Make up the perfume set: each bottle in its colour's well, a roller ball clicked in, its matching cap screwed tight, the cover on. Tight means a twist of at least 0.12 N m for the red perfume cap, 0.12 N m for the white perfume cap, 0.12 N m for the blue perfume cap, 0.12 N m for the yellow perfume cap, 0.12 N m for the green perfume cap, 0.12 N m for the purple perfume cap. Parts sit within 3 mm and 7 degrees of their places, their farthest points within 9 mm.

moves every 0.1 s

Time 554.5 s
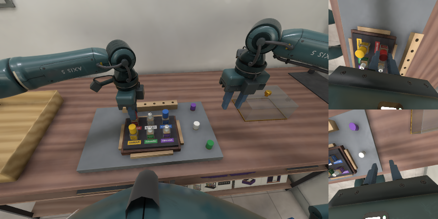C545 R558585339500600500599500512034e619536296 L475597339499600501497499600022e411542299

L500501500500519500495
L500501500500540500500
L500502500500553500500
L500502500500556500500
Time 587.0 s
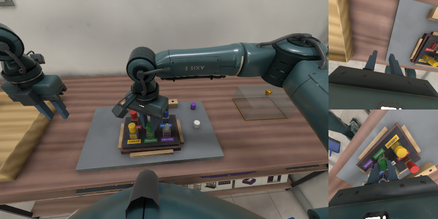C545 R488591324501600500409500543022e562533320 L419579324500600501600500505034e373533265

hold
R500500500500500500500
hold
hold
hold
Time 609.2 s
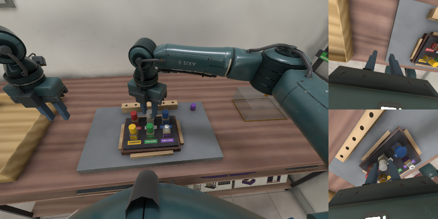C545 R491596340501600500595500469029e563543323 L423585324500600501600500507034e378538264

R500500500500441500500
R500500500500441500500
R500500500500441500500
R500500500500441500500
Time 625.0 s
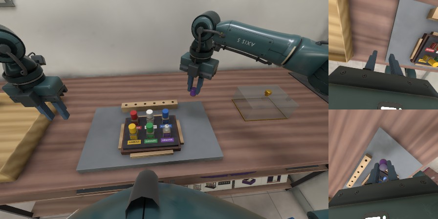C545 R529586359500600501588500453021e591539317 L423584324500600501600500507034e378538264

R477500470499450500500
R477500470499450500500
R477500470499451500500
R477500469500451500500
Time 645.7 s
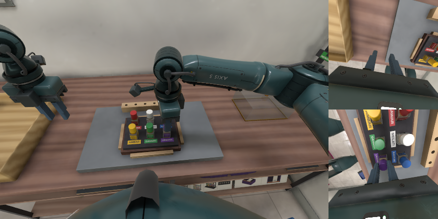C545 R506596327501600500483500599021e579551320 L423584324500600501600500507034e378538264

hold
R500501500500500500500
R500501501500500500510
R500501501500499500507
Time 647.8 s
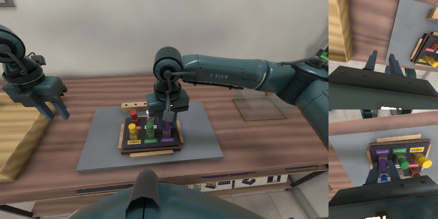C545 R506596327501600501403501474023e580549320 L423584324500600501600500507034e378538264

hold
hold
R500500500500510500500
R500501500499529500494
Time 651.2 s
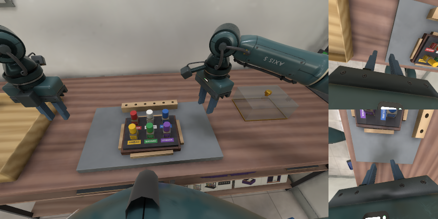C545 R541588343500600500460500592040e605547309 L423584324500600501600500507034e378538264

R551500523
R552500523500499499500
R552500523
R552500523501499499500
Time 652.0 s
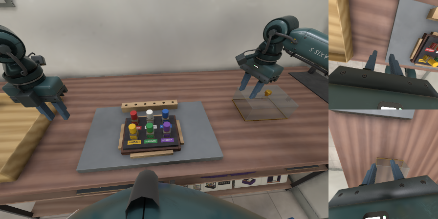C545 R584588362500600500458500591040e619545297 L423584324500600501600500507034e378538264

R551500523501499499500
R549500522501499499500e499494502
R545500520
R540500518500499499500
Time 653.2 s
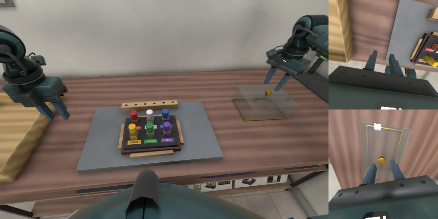C545 R612591375501600500456500590040e616544300 L423584324500600501600500507034e378538264

R501519496500500501500
R501522497
R500517499
R499510500
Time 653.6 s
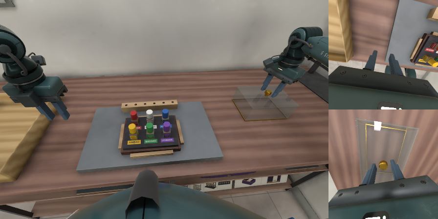C545 R612599374500600500456500590040e617547299 L423584324500600501600500507034e378538264

hold
hold
hold
R500500500499500500460
hold
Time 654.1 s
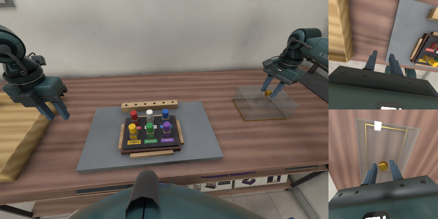C545 R612599374500600499456501590031e616547299 L423584324500600501600500507034e378538264

hold
hold
hold
hold
R500493500
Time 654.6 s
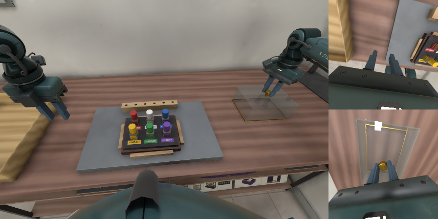C545 R612599374500600499457501590022e616547299 L423584324500600501600500507034e378538264

R500481500
R498466499
R494454498
R488450496
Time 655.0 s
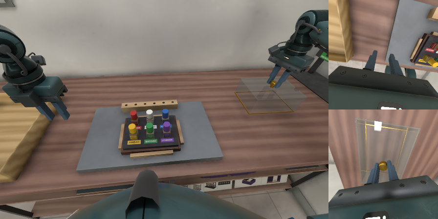C545 R611585373500600499457501590022e616543300 L423584324499600501600500507034e377538264

R480450494
R470456490
R461463487
R455474485
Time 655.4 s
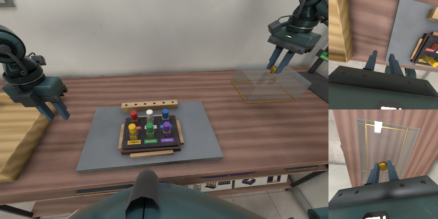C545 R598568369500600499457501590022e616537300 L423584324500600501600500507034e378538264

R451483484e499489499
R448490482e497489502
R447495481e496487502
R447499482e494491504
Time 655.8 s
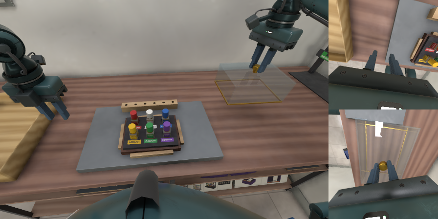C545 R577564361501600499457501590022e615533300 L423584324500600501600500507034e378538264

R447500482
R446500482
R446499482
R447499483e481491514
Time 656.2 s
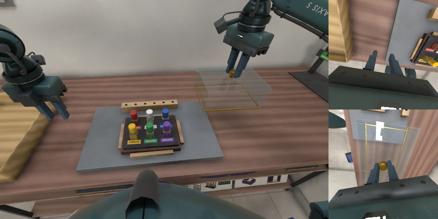C545 R555564353500600500457501590022e609531305 L423584324499600501600500507034e378538264

R448499483499499501500e480487513
R448499482e477488514
R447499482
R447500482
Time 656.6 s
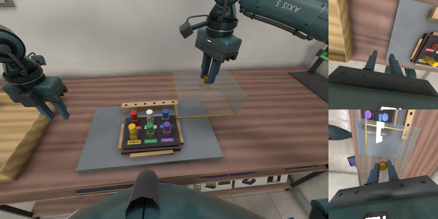C545 R533564346500600499456501590022e599527311 L423584324499600501600500507034e378538264

R447499483
R448499482
R447499482
R448499482
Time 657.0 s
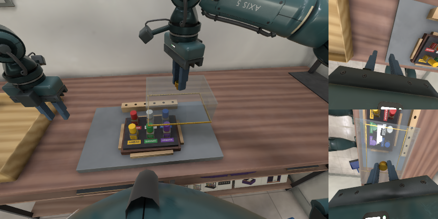C545 R511565338500600499456501590022e584525317 L423584324499600501600500507034e378538264

R448499483
R452505485
R459516487
R473526491
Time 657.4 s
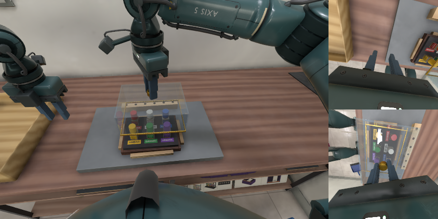C545 R493569332500600499456501590022e567524320 L423584324500600501600500507034e378538264

R488532495
R498531499
R501527500
R500517500
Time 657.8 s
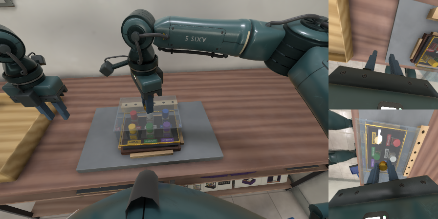C545 R491581331500600499456501590022e565530322 L423584324500600501600500507034e378538264

R500507499
R501501500
hold
hold
R500500500
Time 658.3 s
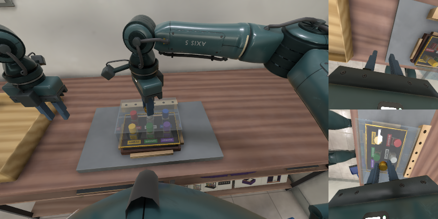C545 R491583331500600499456501590022e566531322 L423584324500600501600500507034e378538264

R500502501
R501504501
R501504501
R501505500
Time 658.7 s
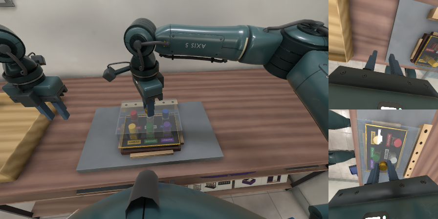C545 R491584332500600499456501590022e566532322 L423584324500600501600500507034e378538264

R500505499
R500505499
R500504500
R500505500
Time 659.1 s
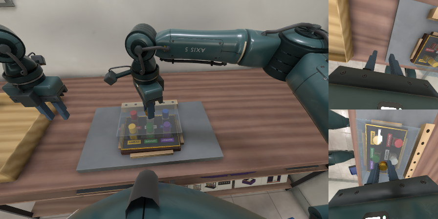C545 R491587332500600499456501590022e566534322 L423584324500600501600500507034e378538264

R500504500
R500502500
hold
hold
R500499500500500500500
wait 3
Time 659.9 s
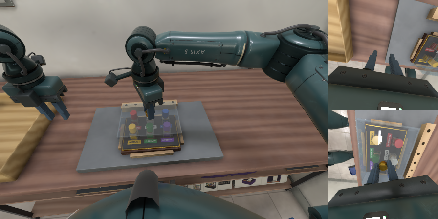C545 R491588332500600500456500590022e566534322 L423584324500600501600500507034e378538264

R500500500500500500522
hold
hold
hold
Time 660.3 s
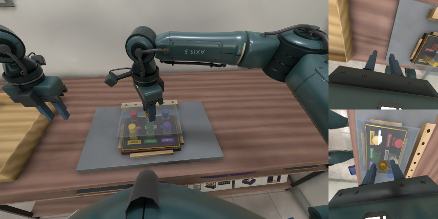C545 R491588332500600500456500590044e566534322 L423584324500600501600500507034e378538264

R500499500
R500491500
R501481499
R505471498
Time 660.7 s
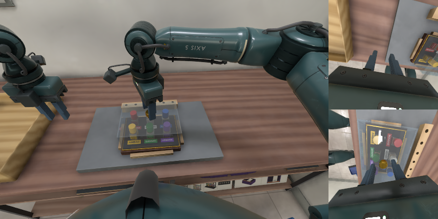C545 R492584332500600500456500590044e566532322 L423584324500600501600500507034e378538264

R511465496
R523467492
R534473488
R540482485
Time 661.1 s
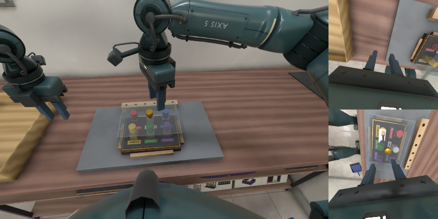C545 R500571329500600500456500590044e574526320 L423584324500600501600500507034e378538264

R540490485
R537496487
R531498489
R519500492499500499500
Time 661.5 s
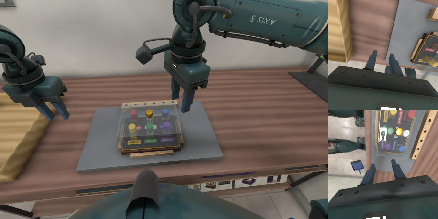C545 R515568323499600500456500590044e589526316 L423584324500600501600500507034e378538264

hold
hold
hold
hold
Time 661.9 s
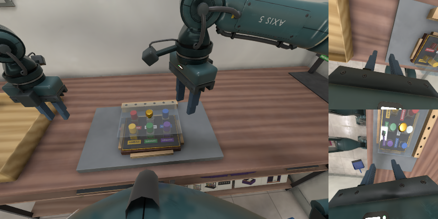C545 R517568323500600499456501590044e591526315 L423584324500600501600500507034e378538264

hold
hold
hold
hold
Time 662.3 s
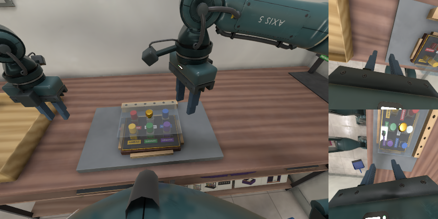C545 R517568323500600499456501590044e591526315 L423584324500600501600500507034e378538264

hold
hold
hold
hold
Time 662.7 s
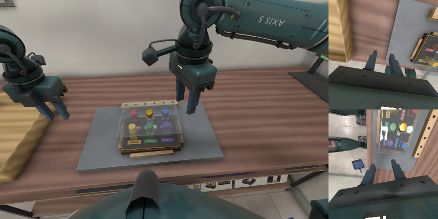C545 R517568323500600499456501590044e591526315 L423584324500600501600500507034e378538264

done
